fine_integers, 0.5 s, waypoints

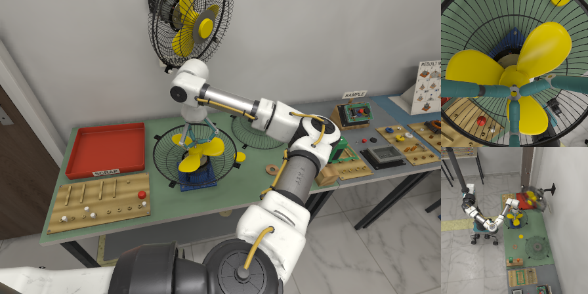R 565 -151 973, 0 0 -100, -91 -42 0, 15, tips 0 -13 167, 12 7 168, -12 7 167. Base. Camera -39 -154 1601, 69 -10 -72, -9 -99 6
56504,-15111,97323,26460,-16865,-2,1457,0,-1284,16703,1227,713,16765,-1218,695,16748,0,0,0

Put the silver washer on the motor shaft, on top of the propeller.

56480,-15178,96345,26445,-16863,22,0,0,-1143,16635,985,569,16617,-935,507,16629,4,-23,0
